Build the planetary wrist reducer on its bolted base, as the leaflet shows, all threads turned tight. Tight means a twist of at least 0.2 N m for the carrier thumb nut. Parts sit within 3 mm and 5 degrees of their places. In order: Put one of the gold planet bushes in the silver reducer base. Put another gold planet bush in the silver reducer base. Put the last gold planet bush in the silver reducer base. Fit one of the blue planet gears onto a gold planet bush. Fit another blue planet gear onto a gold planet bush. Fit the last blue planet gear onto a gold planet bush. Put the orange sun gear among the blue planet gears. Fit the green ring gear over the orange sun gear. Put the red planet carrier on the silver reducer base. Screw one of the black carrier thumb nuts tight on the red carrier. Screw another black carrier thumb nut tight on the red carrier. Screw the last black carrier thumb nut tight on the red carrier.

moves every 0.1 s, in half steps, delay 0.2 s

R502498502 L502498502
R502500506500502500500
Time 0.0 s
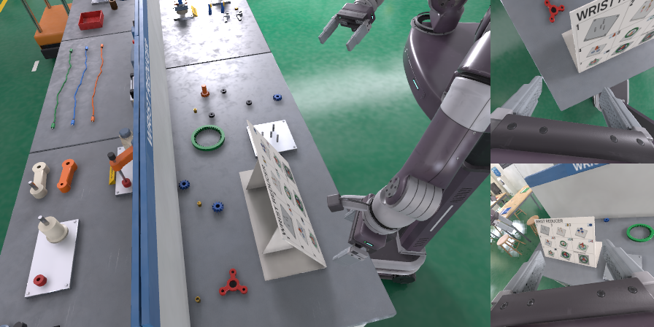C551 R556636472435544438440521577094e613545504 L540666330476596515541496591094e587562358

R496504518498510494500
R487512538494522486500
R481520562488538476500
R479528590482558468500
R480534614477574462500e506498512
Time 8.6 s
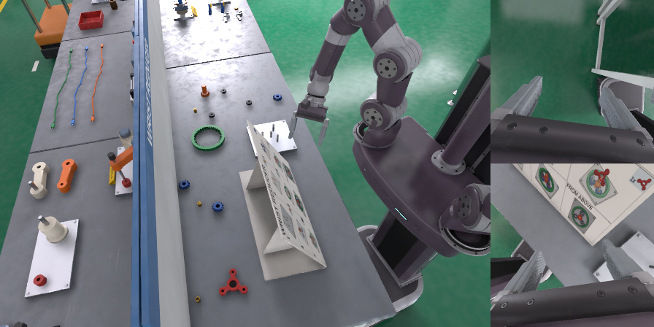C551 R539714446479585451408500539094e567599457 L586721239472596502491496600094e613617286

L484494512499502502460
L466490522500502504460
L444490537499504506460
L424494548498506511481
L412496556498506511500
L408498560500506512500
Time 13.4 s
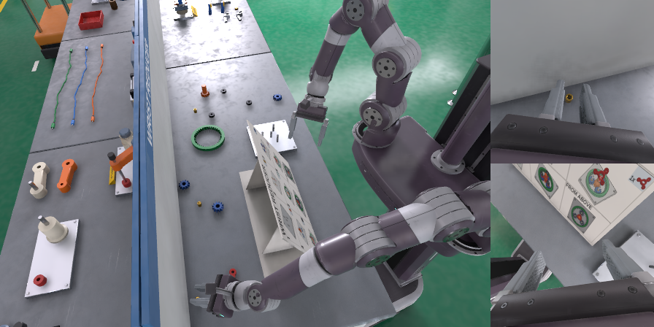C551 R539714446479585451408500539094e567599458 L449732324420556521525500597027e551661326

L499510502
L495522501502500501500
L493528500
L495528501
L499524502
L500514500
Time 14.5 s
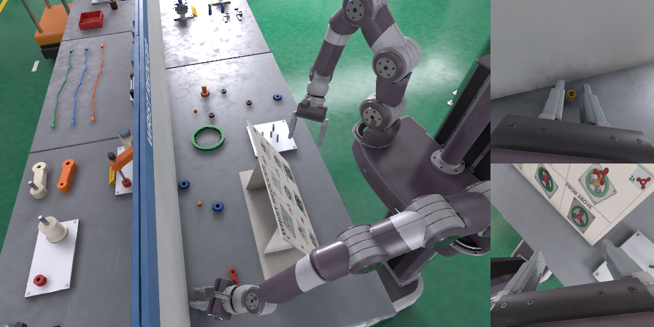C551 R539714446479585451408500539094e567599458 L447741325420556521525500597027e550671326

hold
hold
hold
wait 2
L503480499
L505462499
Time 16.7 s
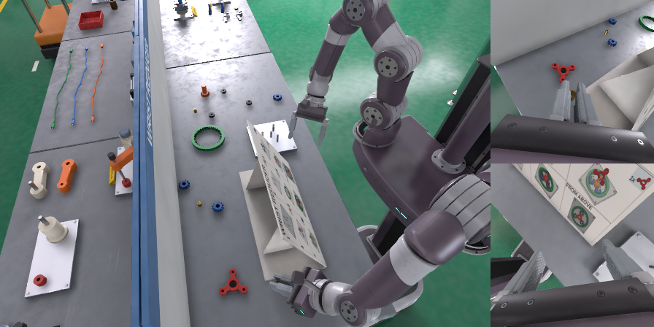C551 R539714446480585451408500539094e567599458 L506706323435562544556500583012e579617318

L593488563501512498500
L582500578501512498500
L568510590501512498500
L551518599502510501500
L538524605502510501500
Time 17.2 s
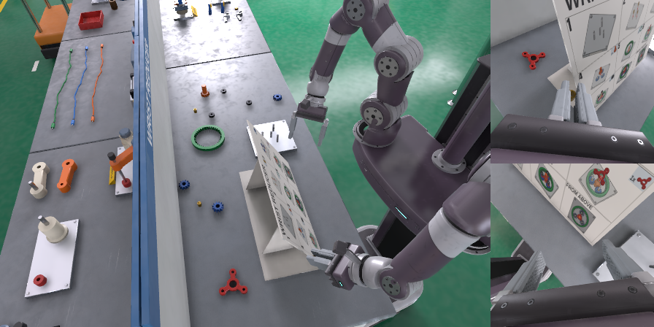C551 R539714446479585451408500539094e567599458 L529703339440563549564501577012e593607326

L527526608502510501500
L517526610502510501500
L510524610503508502500
L504522609505508503500
L501516609505510503500
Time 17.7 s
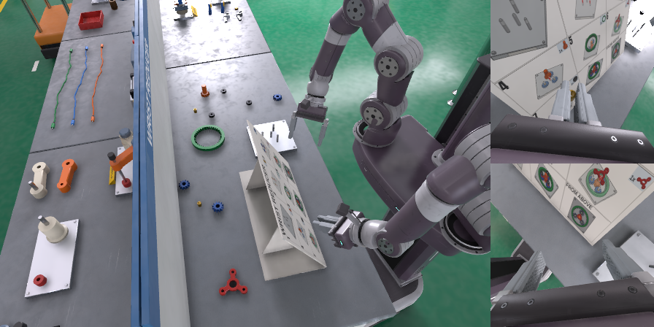C551 R539714446479585451408500539094e567599458 L537710368443562555570500572012e593609338

L499510610504510505500
L499502610504508505500
L500496604505508503500
L502490584505508503500
L502488561
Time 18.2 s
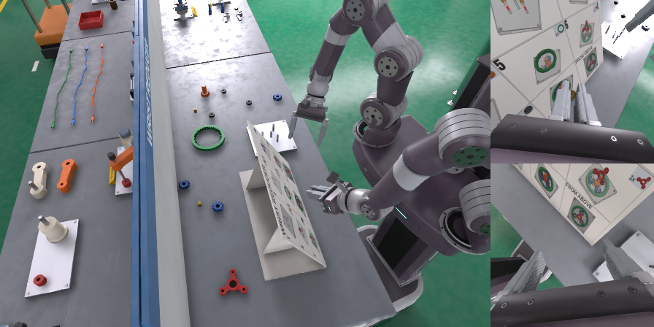C551 R539714446479585451408500539094e567599458 L536713397446558561575500567012e591615353

L503492532503504502500
hold
L500498500
L500498500
hold
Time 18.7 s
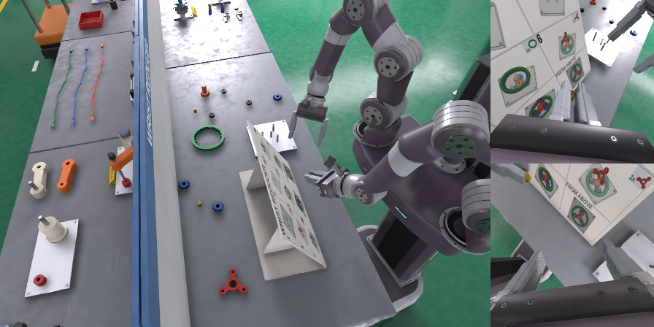C551 R539714446479585451408500539094e567599458 L537711408447556564577500564012e592616360

B499495501
B496487503
B493477505
B491467507
B489458509
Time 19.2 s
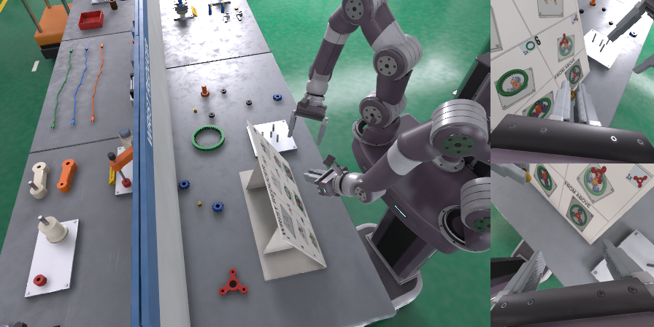C551 R538714448480585452408500539094e567599460 L536711410447555564577499564012e591616362

B486451511
B485445513
B484440514
B483437514
B482434514
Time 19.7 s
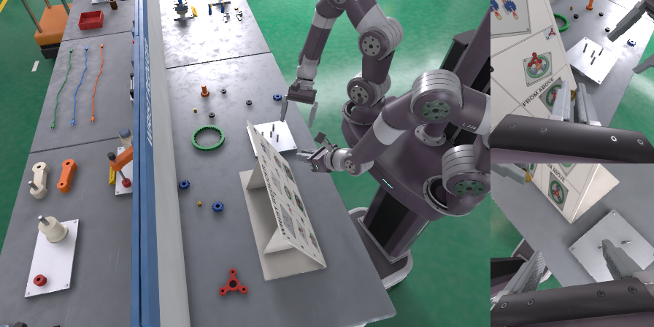C551 R533714472482585450406500535094e561599482 L532711433444555562574500567012e590616385

B481433515
B482434515
B482436515
B484441513
B485446512
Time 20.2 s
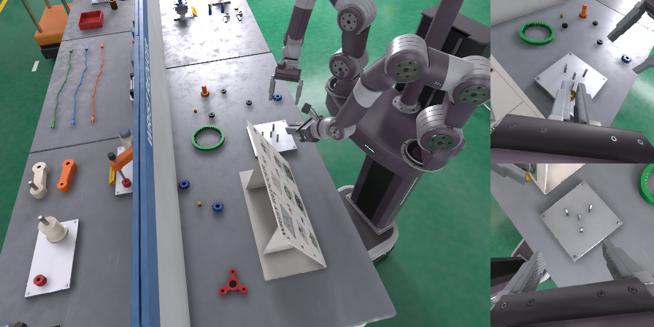C551 R524714504484585449404500530094e552599514 L525711465441556558570500571012e585616419

B487452511
B489460509
B491469507
B493477505
R502498494 B496487503
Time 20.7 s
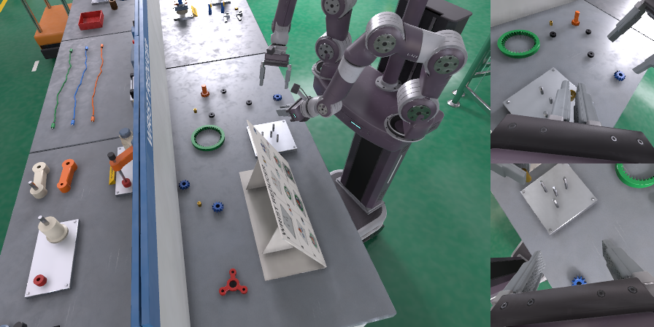C551 R516714526487585449403500526094e543599539 L519711488439556556567500574012e581615446

hold
hold
L501488496 B500500500
L500480500
L495500503
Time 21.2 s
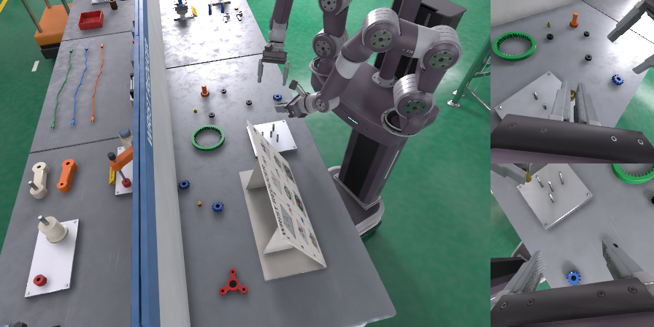C551 R515714530487585449403500525094e541599545 L518711491438555556567500575012e580615452

L488530498
L485552493
L483558489500498500500
Re499500502 L486550492e479548501
L491536495e487536500
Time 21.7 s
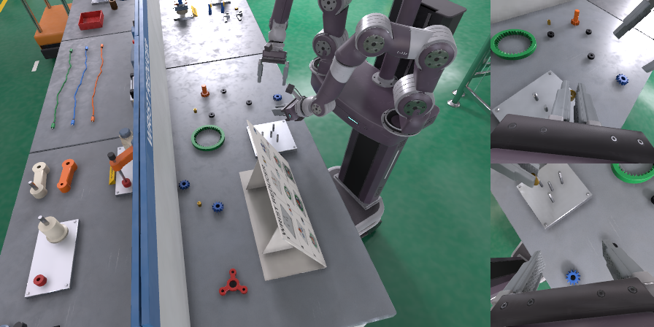C551 R515714530487585449403500525094e541599546 L515717492438556556567500574012e576619453

L498518496e494518501
Le497504500
L501500498
L501500498
hold
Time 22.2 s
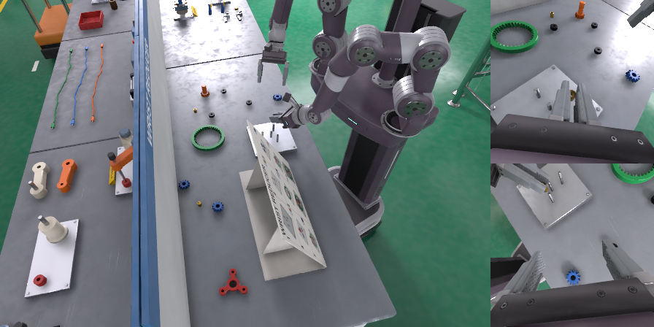C551 R515714530487585449403500525094e541600545 L513724491438556555566500575012e572627453

L497498500
L494498501
L497502500
L500508500
L501510498
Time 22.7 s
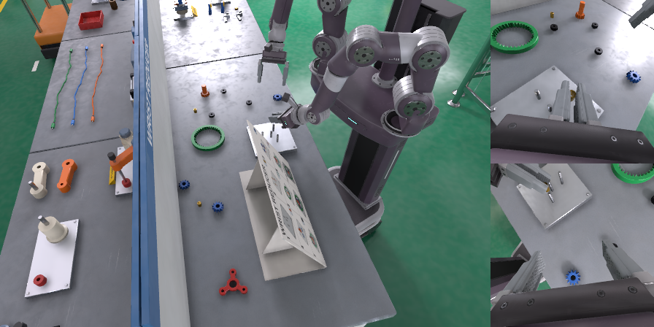C551 R515714530487585449403500525094e541599546 L512724491438556555566500575012e572627453

Re499500502 L501510498e506512499
Re498500503 L503510500e508514499
Re498500503 L503510500e506512499
L501510498
L501498498
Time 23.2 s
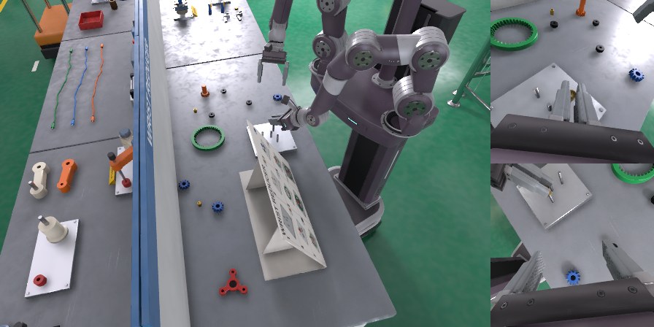C551 R515714530487585449403500525094e541599546 L512727491438556555566500575012e572630453

hold
hold
hold
hold
hold
hold
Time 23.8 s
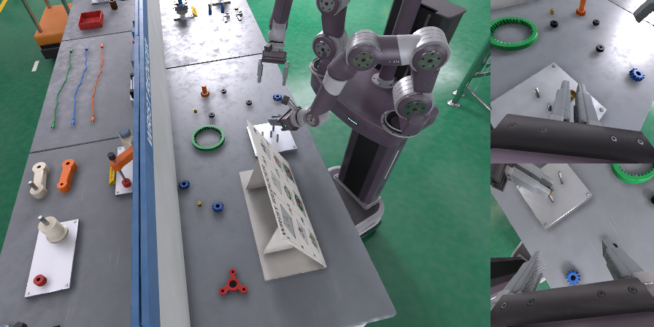C551 R515714530487585449403500525094e541599546 L512727491438556555566500575012e572630453

L500500500
L499502502
L501502498
L506504492
L508504493
R501498498 L507504503
L502504504
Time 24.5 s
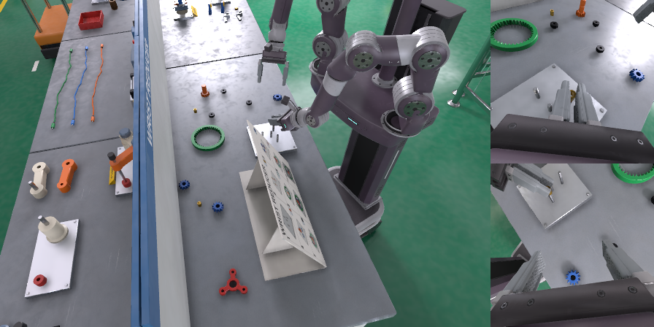C551 R515714530487585449403500525094e541599546 L512727491437555555566500575012e572631453

L495502496
L498502496
L506500499
L506500499
L501500498
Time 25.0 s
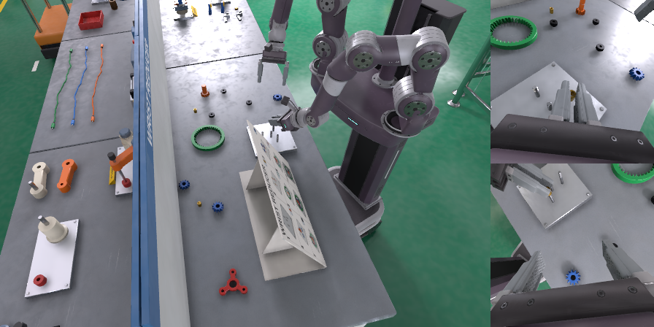C551 R515714530487585449403500525094e541599546 L512727491438556555566500575012e572631453

L498500499
hold
hold
hold
L500502500
L500506500
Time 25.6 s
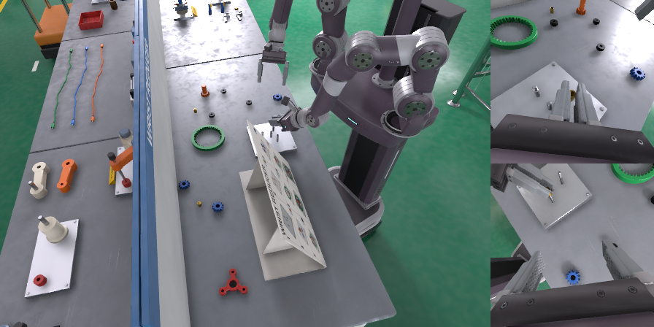C551 R515714530487585449403500525094e541599546 L512728491438556555566500575012e572631453

L500508500e503512500
Re504502498 L500510500e508514499
L501510498
L500508500
L500510500
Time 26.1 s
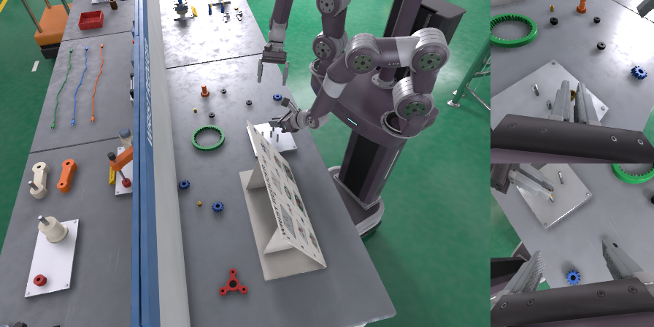C551 R515714530487585449403500525094e541600545 L512730491438556555566500575012e572633453

L501498498
hold
L500498500
hold
hold
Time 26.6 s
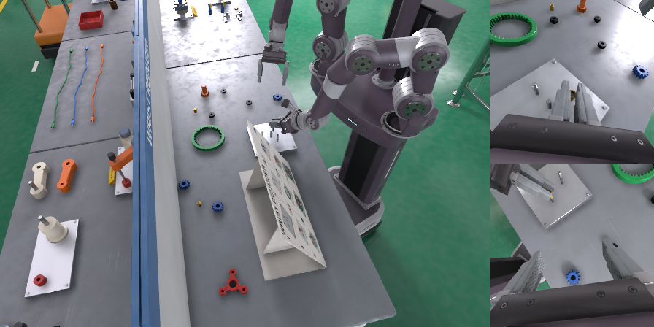C551 R515714530487585449403500525094e541600546 L512730491438556555566500575012e572634453

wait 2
L497500500
L494502501
L500502497
L504502495
L503502500
L499502504
